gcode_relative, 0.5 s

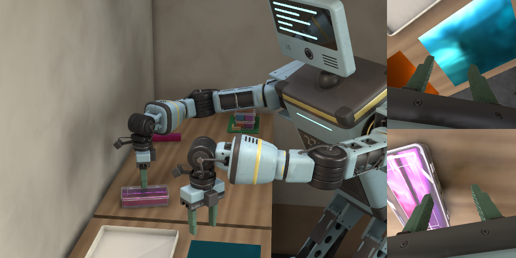R 605 -354 50, 0 1 -100, -36 -93 -1, 61. L 656 166 159, -1 0 -100, -99 -17 1, 55. Base. Camera 1290 1313 950, -43 -82 -37, -88 47 0

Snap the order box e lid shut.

T1 G91 G1 X3.0 Y3.6 Z24.4 A0.0 B0.0 C0.0 S61.6
